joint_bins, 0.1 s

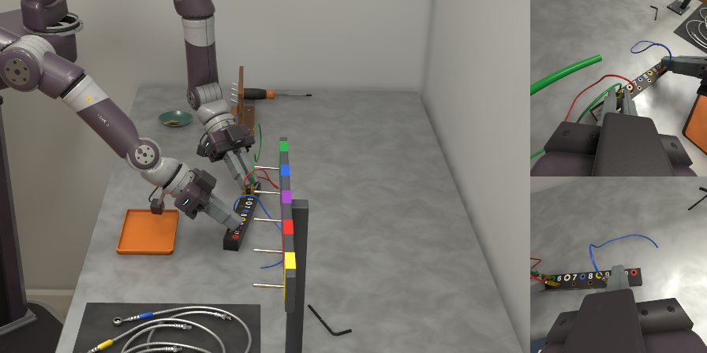R joints -36 94 5 35 -37 -8 33, 616 243 43, 58 54 -61, 68 -74 0, 0. L joints 35 59 35 82 -44 -50 4, 521 363 52, 79 -10 -60, -13 -99 0, 13. Torso joints 795. Camera 1763 -720 952, -65 59 -47, 67 75 2

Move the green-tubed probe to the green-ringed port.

129 126 128 131 127 126 128 0 129 125 130 132 124 126 126 43 128
